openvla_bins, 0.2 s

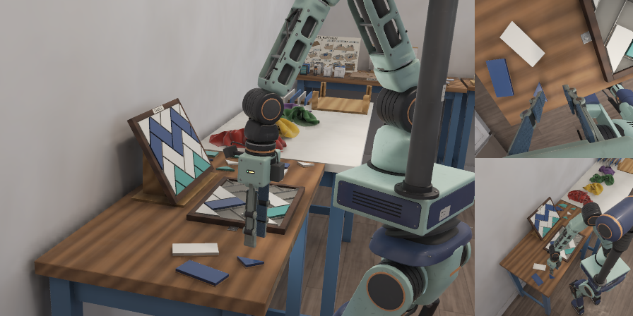R 40 162 1196, -4 96 29, 41 -25 88, 47. Base. Camera 554, 4 -96 -29

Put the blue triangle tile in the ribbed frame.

124 140 106 129 117 124 86 128 128 128
